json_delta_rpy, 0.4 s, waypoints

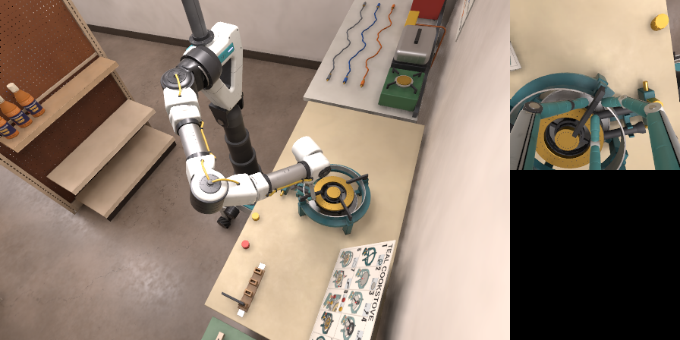R 452 -134 152, 1 1 -100, -78 63 0, 24, tips 0 -19 200, 16 9 199, -15 9 199. Base. Camera 725 -667 1222, -41 41 -82, 83 54 -14

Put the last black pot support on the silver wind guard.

{"arm": {"position": {"x": -5.2, "y": -58.9, "z": 34.6}, "rotation": {"roll": -1.1, "pitch": -6.3, "yaw": -5.3}, "grip": 0.15, "thumb": {"thumb_x": 0.0, "thumb_y": -0.9, "thumb_z": -0.8}, "index": {"index_x": 1.0, "index_y": 0.0, "index_z": 0.0}, "middle": {"middle_x": -0.8, "middle_y": 0.8, "middle_z": 0.0}}, "base": {"forward": 0.2, "left": 0.0, "turn_left": 0.0}}
